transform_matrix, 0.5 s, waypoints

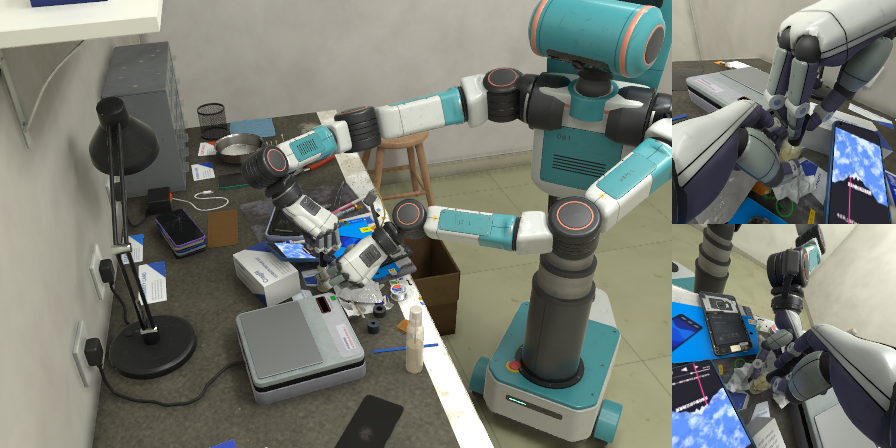R 553 -403 102, 1 0 -100, -17 99 0, 11, tips 15 35 122, 24 61 122, 6 60 123, -8 32 78, -18 32 70. L 556 -397 45, 9 -76 -64, -99 -12 0, 23, tips 15 -25 122, 24 -63 123, 7 -63 123, -8 -29 65, -17 -31 57. Camera 1482 228 909, -70 -45 -55, -51 86 -5
right matrix: -0.986 -0.169 0.005 0.553 -0.169 0.986 -0.002 -0.403 -0.005 -0.003 -1.000 0.102; gripper: 0.011; thumb: 0.015 0.035 0.122; index: 0.024 0.061 0.122; middle: 0.006 0.060 0.123; ring: -0.008 0.032 0.078; little: -0.018 0.032 0.070
left matrix: 0.080 -0.992 0.094 0.556 -0.637 -0.124 -0.761 -0.397 0.766 0.001 -0.642 0.045; gripper: 0.023; thumb: 0.015 -0.025 0.122; index: 0.024 -0.063 0.123; middle: 0.007 -0.063 0.123; ring: -0.008 -0.029 0.065; little: -0.017 -0.031 0.057

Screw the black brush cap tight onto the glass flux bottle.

right matrix: -0.998 0.062 0.004 0.552 0.062 0.998 -0.004 -0.404 -0.004 -0.003 -1.000 0.101; gripper: 0.000; thumb: 0.015 0.041 0.120; index: 0.023 0.061 0.122; middle: 0.006 0.057 0.121; ring: -0.008 0.031 0.074; little: -0.017 0.031 0.066
left matrix: 0.077 -0.993 0.093 0.555 -0.646 -0.121 -0.753 -0.397 0.759 -0.002 -0.651 0.045; gripper: 0.008; thumb: 0.016 -0.038 0.119; index: 0.023 -0.056 0.121; middle: 0.006 -0.057 0.121; ring: -0.008 -0.029 0.064; little: -0.016 -0.031 0.058
